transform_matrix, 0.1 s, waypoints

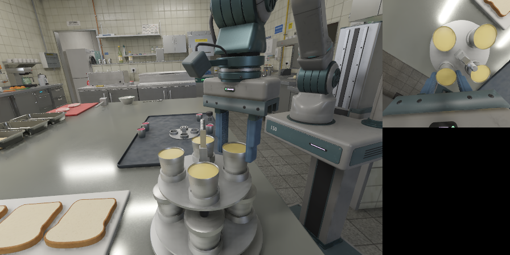R 566 268 1023, 1 1 -100, 43 -90 0, 46. Camera 728 522 1170, -29 -90 -33, -95 32 -5
matrix: 0.904 0.427 0.007 0.566 0.427 -0.904 0.008 0.268 0.009 -0.004 -1.000 1.023; gripper: 0.046

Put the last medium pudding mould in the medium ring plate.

matrix: 0.904 0.427 0.007 0.566 0.427 -0.904 0.008 0.268 0.010 -0.004 -1.000 1.017; gripper: 0.036
